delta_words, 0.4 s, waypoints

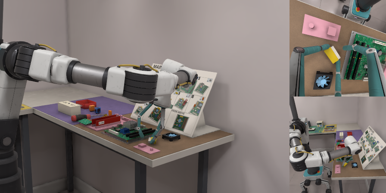R 16 489 1470, -31 95 2, -40 -15 90, 49, tips 0 -34 199, 21 12 198, -29 18 199. Base. Camera 510, 0 21 98, 100 0 0

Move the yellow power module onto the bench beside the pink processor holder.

R down 6 tipaway 0 close 15t500507499i500500500m506490498 B500500500
